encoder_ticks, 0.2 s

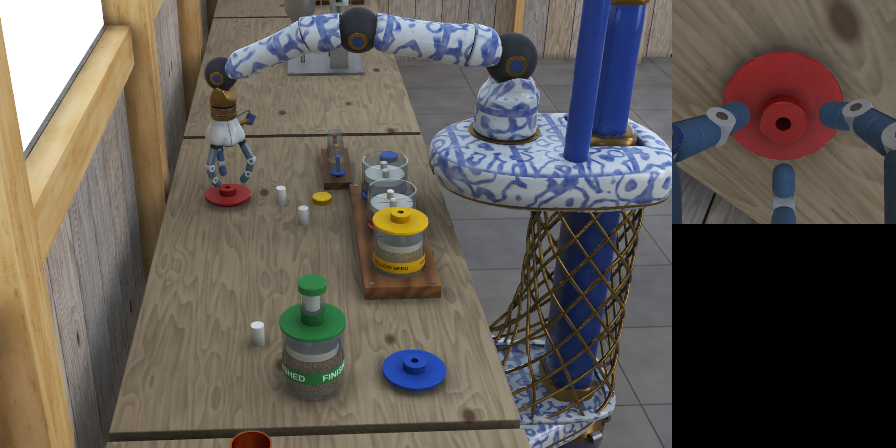R joints 0 73 -16 45 17 64 -124, 692 -65 839, -1 0 -100, -37 93 0, 55, tips 0 -36 147, 31 18 147, -31 18 147. Torso joints 577. Base. Camera 528 1893 1749, -4 -88 -47, -100 5 0
2047,2880,1863,2557,2245,2779,634,55,0,-36,147,31,18,147,-31,18,147,577,0,0,2048

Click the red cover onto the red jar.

2043,2873,1863,2572,2245,2765,634,55,0,-36,147,30,17,146,-31,17,147,577,0,0,2048
